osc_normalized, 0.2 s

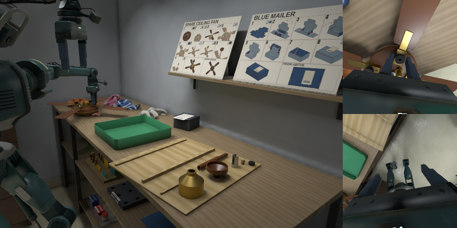R 405 -99 423, 0 0 -100, 0 -100 0, 110. L 94 794 96, 1 0 -100, 0 -100 0, 32. Base. Camera 759 -845 477, -7 96 -26, 100 8 1

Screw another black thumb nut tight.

[0.000, 0.000, 0.000, 0.000, 0.000, 0.000, -1.00, 0.000, 0.000, 0.000, -0.004, 0.006, 0.622, 0.42, 0.000, 0.000, 0.000]
